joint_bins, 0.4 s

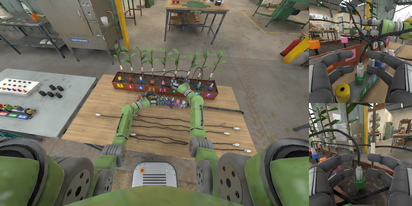R joints 11 4 28 59 101 -44 14, 738 -166 956, 89 46 1, 46 -89 -1, 27, tips 18 -22 131, 18 21 130, -18 22 131, -18 -21 131. L joints -2 -3 31 53 114 -62 5, 624 -21 890, 58 -81 1, -81 -58 0, 28, tips 18 22 130, 18 -22 131, -18 -21 130, -18 22 131. Torso joints 686. Base. Head 0 55. Camera 106 0 1521, 57 0 -82, 0 -100 0

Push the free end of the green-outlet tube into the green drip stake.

128 128 128 128 128 128 128 49 128 130 128 128 128 128 128 126 128 128 129 128 128 128 128 128 128 128 128 50 128 127 128 128 129 128 128 129 128 128 127 128 128 128 128 128 128 128
